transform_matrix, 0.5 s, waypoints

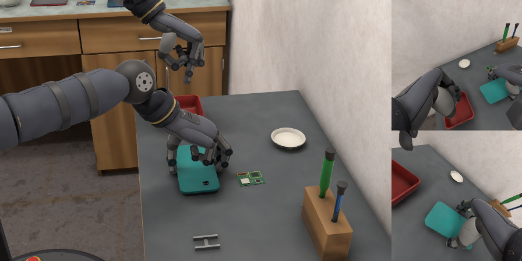R 454 -101 897, 0 0 -100, 98 21 0, 68, tips 15 4 125, 23 87 126, 6 87 125, -10 40 61, -21 40 55. L 423 50 1002, 7 -34 -94, -98 -19 0, 0, tips 21 -44 80, 18 -48 125, 6 -43 74, -10 -40 67, -22 -39 60. Base. Camera 509 -868 1489, -6 83 -56, 100 7 -1
right matrix: -0.209 0.978 0.001 0.454 0.978 0.209 0.003 -0.101 0.002 0.002 -1.000 0.897; gripper: 0.068; thumb: 0.015 0.004 0.125; index: 0.023 0.087 0.126; middle: 0.006 0.087 0.125; ring: -0.010 0.040 0.061; little: -0.021 0.040 0.055
left matrix: 0.179 -0.982 0.066 0.423 -0.923 -0.191 -0.335 0.050 0.342 -0.001 -0.940 1.002; gripper: 0.000; thumb: 0.021 -0.044 0.080; index: 0.018 -0.048 0.125; middle: 0.006 -0.043 0.074; ring: -0.010 -0.040 0.067; little: -0.022 -0.039 0.060
base: 0.000 0.000 0.000

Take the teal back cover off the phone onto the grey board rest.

right matrix: -0.209 0.978 0.002 0.458 0.978 0.209 0.003 -0.126 0.002 0.002 -1.000 0.926; gripper: 0.054; thumb: 0.015 0.012 0.125; index: 0.023 0.083 0.126; middle: 0.006 0.082 0.125; ring: -0.010 0.041 0.058; little: -0.021 0.041 0.052
left matrix: 0.179 -0.982 0.066 0.423 -0.923 -0.191 -0.335 0.050 0.341 -0.001 -0.940 1.002; index: 0.017 -0.047 0.124; middle: 0.006 -0.043 0.075
base: 0.001 0.000 0.000
